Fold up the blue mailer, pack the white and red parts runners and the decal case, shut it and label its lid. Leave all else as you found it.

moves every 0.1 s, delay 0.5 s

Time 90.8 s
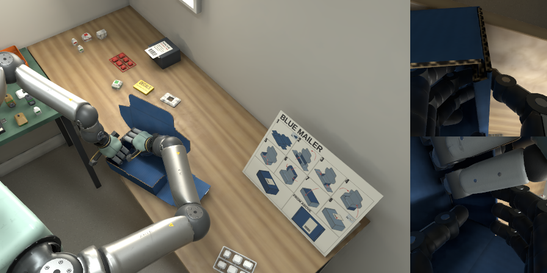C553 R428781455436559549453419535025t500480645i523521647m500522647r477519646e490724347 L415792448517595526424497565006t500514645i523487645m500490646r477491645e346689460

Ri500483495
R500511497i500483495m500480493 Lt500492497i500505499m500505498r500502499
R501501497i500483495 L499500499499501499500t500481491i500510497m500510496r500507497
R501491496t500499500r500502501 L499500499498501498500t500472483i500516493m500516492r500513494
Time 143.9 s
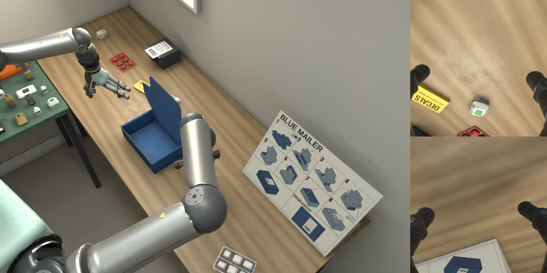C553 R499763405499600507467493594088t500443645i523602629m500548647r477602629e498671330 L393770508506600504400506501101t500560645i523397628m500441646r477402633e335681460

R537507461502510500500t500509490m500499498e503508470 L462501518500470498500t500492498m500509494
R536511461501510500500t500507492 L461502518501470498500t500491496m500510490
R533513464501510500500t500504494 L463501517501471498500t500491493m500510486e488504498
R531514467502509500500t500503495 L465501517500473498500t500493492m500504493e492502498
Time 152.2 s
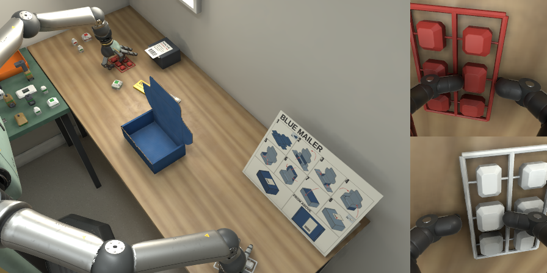C553 R521799336506599513546486588039t500474628i523603629m500531630r477603629e448699313 L391800587510599509426514434029t500525628i523398630m500478631r477397629e333702533

Rt500502501i500497502m500496500 Li500501500r500507504
Rt500503500i500496503m500495499
Rt500503500m500494499r500497502 Lr500506504
Rt500504500i500496502m500494499r500496503 Li500498499r500507504
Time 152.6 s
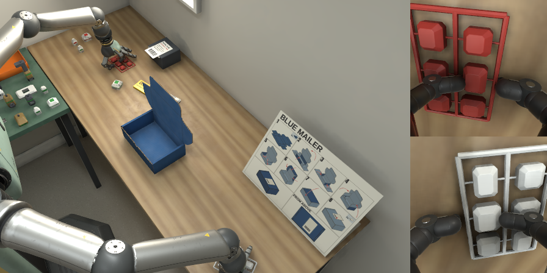C553 R521799337506599513546486588035t500474627i523598633m500527629r477597633e448699313 L391800587510599509426514434027t500525627i523409639m500480630r477404634e333702533

Ri500496502m500493499r500495503
R498502499499500500500t500504499i500496503m500492498r500496503 Lr500503502
R498498499t500505499i500497502m500490498r500496502 L499498500r500503501
R498493499t500506498i500497502m500489497r500496502 L499492500
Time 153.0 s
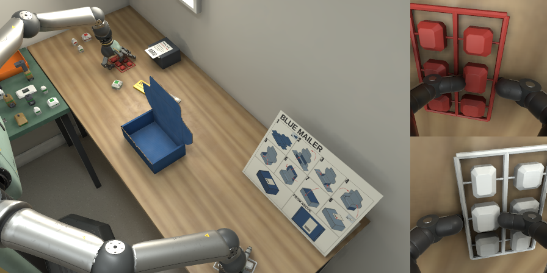C553 R521799337506599513546485588032t500476627i523594636m500525629r477594636e448699313 L391800588510599509426514434027t500525628i523413641m500480630r477412640e333702533

R499486500i500496502m500488496r500496502 L499485499r500501500
R499478500t500508497i500496502m500487495r500497502 L499478499r500502501
R498468499t500509496i500496502m500486494r500497502 L498468499
R499459499t500510496i500496502r500496502 L499459499e498478500
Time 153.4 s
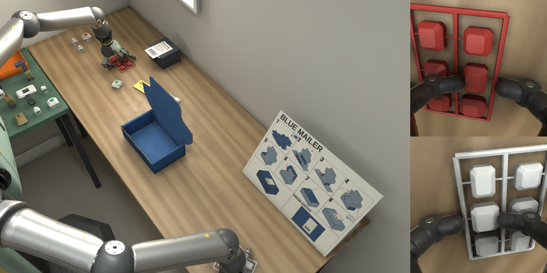C553 R521799337507599513546485588030t500477628i523590639m500525629r477590639e448699312 L391800588510599509426514434027t500525628i523412641m500480630r477418644e333702533

R499456500t500511495i500496502m500484493r500496502e499479502 L499455499
R499457500e499480503 L499456499
R499473500i500496502m500483492r500497502e501488506 L499473499
R498492499e502496506 L498492499
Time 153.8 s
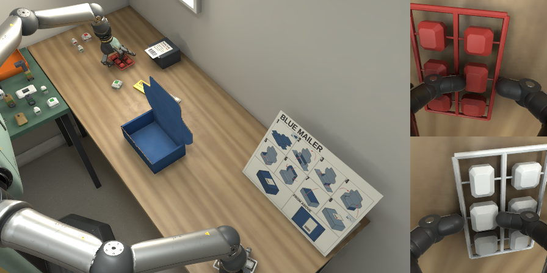C553 R521794337506599513546486588030t500477629i523586641m500524630r477585641e448696311 L391795588510599510426514434027t500525629i523412640m500481631r477420644e331699533

hold
Ri500498501r500498501
hold
hold
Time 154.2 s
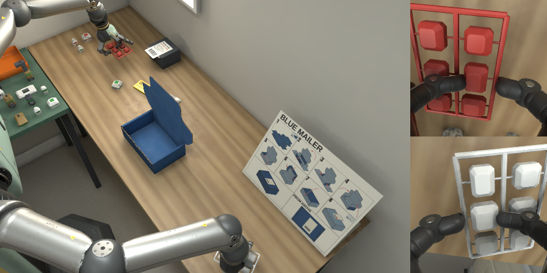C553 R521775337507599513546486588030t500477629i523581643m500524631r477581643e446687309 L392776588511599510426515434027t500525629i523411640m500481631r477422645e329689533

hold
R499499500 L498500499
hold
hold
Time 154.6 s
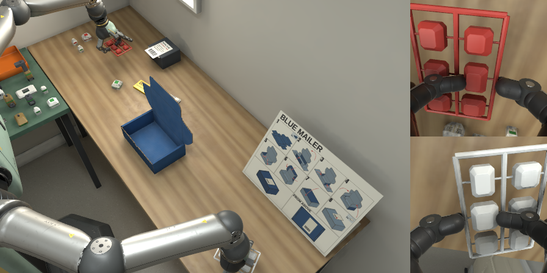C553 R521773337506599512546486588030t500477629i523578645m500524631r477579645e446686309 L391774588510599510426514434027t500525629i523411640m500481631r477422645e329688533

hold
R486498518500495500500 L502496477500512500500
R473496538500489500500 L505494454500524500500
R467494545500487500500 L505492445501528500500
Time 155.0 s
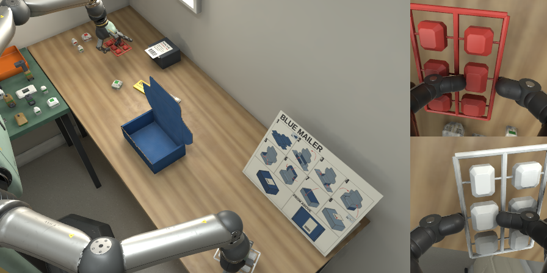C553 R521773337506599512546486588030t500477629i523578645m500524631r477579645e446686309 L391774587510599510426514434027t500525629i523411640m500481631r477422645e329688533

R467495544501487500500 L504493445500529500500
R468496545501487500500e502494507 L506494445499529500500
R469497544500487501500 L507494446499528500500
R469496544500487501500 L506493446500529500500
R469495544501487500500 L505494446500529500500e502494499
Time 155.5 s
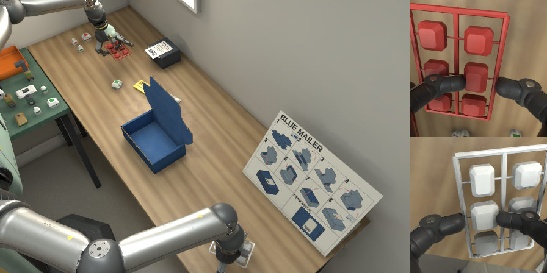C553 R516773345505599513539486591030t500477629i523578645m500524631r477579645e445685307 L393773578512599508415514448027t500525629i523411640m500481631r477422645e322687534

R468495544501487500500 L506493446499528500500e506493499
R468495544501487500500 L507493446499528500500e512492498
R468496546500487500500 L506494445499529501500
R469496544500487501500e507493530 L506494447500528501500
